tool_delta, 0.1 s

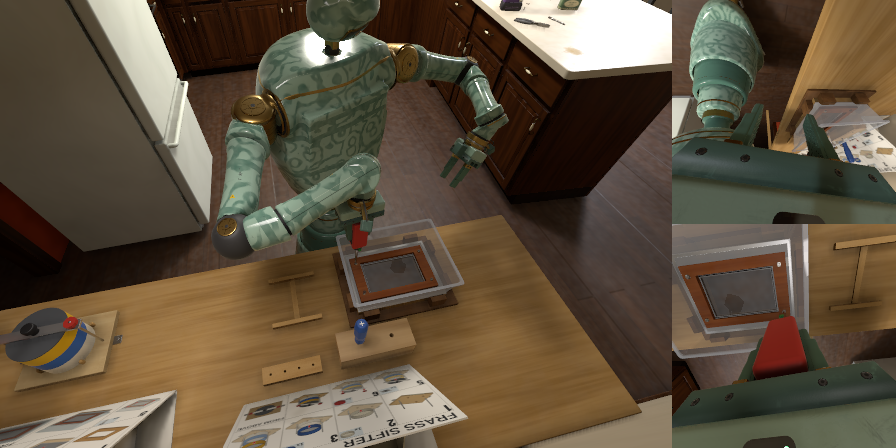R 42 661 494, -1 100 0, -95 -1 -32, 42. L 351 718 749, -45 83 -32, 19 -26 -95, 57. Base. Camera 854, -2 78 62, 100 2 0

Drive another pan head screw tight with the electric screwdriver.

R500500510500500500490 L501501500500500500500 B500500500
